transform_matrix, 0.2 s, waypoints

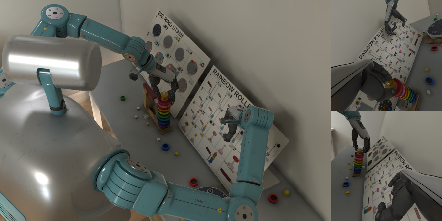R 519 -230 1001, -17 26 -95, 82 57 0, 32, tips 16 14 109, 15 80 109, 7 44 74. L 522 46 996, 0 0 -100, -67 74 0, 23, tips 16 -28 124, 24 -66 125, 6 -64 125. Base. Camera -254 -628 1975, 53 45 -72, 66 -75 1
right matrix: -0.541 0.823 -0.173 0.519 0.782 0.568 0.256 -0.230 0.309 0.003 -0.951 1.001; gripper: 0.032; thumb: 0.016 0.014 0.109; index: 0.015 0.080 0.109; middle: 0.007 0.044 0.074
left matrix: -0.742 -0.670 0.000 0.522 -0.670 0.742 0.003 0.046 -0.002 0.002 -1.000 0.996; gripper: 0.023; thumb: 0.016 -0.028 0.124; index: 0.024 -0.066 0.125; middle: 0.006 -0.064 0.125
base: 0.000 0.000 0.000

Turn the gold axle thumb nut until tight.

right matrix: -0.541 0.823 -0.173 0.519 0.782 0.568 0.256 -0.230 0.309 0.003 -0.951 1.002; thumb: 0.016 0.014 0.108; index: 0.016 0.080 0.109
left matrix: -0.615 -0.789 -0.004 0.522 -0.789 0.615 0.005 0.046 -0.002 0.006 -1.000 0.995; gripper: 0.025; thumb: 0.016 -0.027 0.124; index: 0.024 -0.068 0.125; middle: 0.006 -0.067 0.125
